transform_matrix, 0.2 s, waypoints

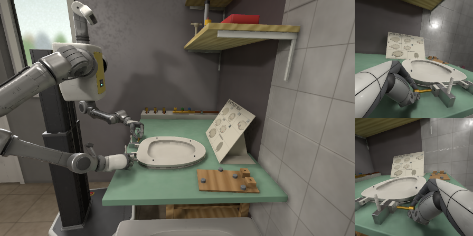R 265 -315 805, 32 66 -68, 95 -19 26, 2, tips 17 38 134, 17 64 135, 7 49 67, -11 47 60. L 316 -4 809, 10 -73 -68, -96 12 -27, 1, tips 16 -37 134, 17 -61 135, 7 -49 68, -11 -47 60. Base. Camera 329 -1107 1281, 20 93 -30, 98 -21 2
right matrix: -0.040 0.947 0.318 0.265 0.727 -0.191 0.660 -0.315 0.686 0.257 -0.681 0.805; gripper: 0.002; thumb: 0.017 0.038 0.134; index: 0.017 0.064 0.135; middle: 0.007 0.049 0.067; ring: -0.011 0.047 0.060
left matrix: -0.276 -0.956 0.097 0.316 -0.674 0.120 -0.729 -0.004 0.685 -0.266 -0.678 0.809; gripper: 0.001; thumb: 0.016 -0.037 0.134; index: 0.017 -0.061 0.135; middle: 0.007 -0.049 0.068; ring: -0.011 -0.047 0.060
base: 0.000 0.000 0.000

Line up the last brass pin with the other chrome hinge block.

right matrix: -0.046 0.949 0.312 0.265 0.726 -0.183 0.663 -0.314 0.686 0.257 -0.680 0.805; gripper: 0.000; thumb: 0.017 0.056 0.127; index: 0.020 0.046 0.128; middle: 0.007 0.049 0.068; ring: -0.011 0.046 0.060
left matrix: -0.275 -0.957 0.097 0.316 -0.674 0.120 -0.729 -0.006 0.685 -0.266 -0.678 0.809; gripper: 0.000; thumb: 0.018 -0.057 0.127; index: 0.020 -0.042 0.128; ring: -0.011 -0.046 0.060
